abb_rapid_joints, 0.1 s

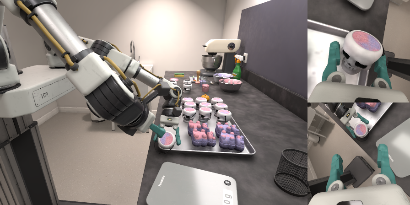R joints 35 47 17 97 -132 -55 -107, 512 -201 187, 23 73 -65, 80 -51 -30, 72. L joints -33 93 -49 52 -76 -77 -117, 560 -45 32, -8 -65 -76, -100 1 9, 72. Torso joints 823. Camera 571 -617 412, -10 93 -37, 99 10 -1
T_ROB_R: MoveAbsJ [35.1,46.6,16.7,96.8,-132.1,-55.1,-106.9], vmax, fine, tool0;
T_ROB_R: g_MoveTo 72.0;
T_ROB_L: MoveAbsJ [-32.7,92.8,-49.2,51.6,-76.3,-76.6,-117.1], vmax, fine, tool0;
T_ROB_L: g_MoveTo 72.0;
Set_torso [822.6];

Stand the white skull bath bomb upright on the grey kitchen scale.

T_ROB_L: MoveAbsJ [-32.4,93.1,-49.3,50.8,-76.6,-76.9,-117.0], vmax, fine, tool0;
T_ROB_L: g_MoveTo 32.0;
